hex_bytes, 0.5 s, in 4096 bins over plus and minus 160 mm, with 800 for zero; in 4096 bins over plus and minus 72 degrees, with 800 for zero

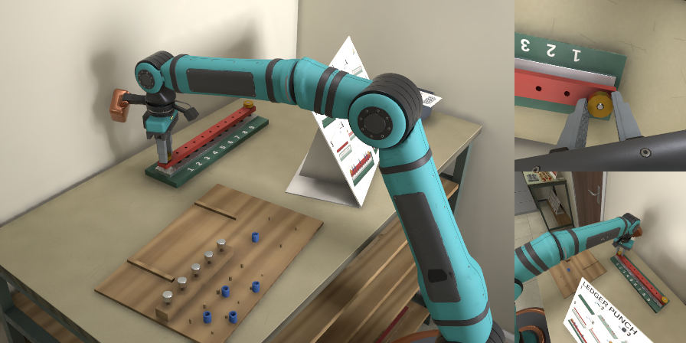R -232 807 1299, 0 100 -1, -18 -1 -98, 29. Base. Camera 878, 0 55 83, 100 0 0

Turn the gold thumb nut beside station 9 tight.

8008008047FE7F7E49FFC800800800
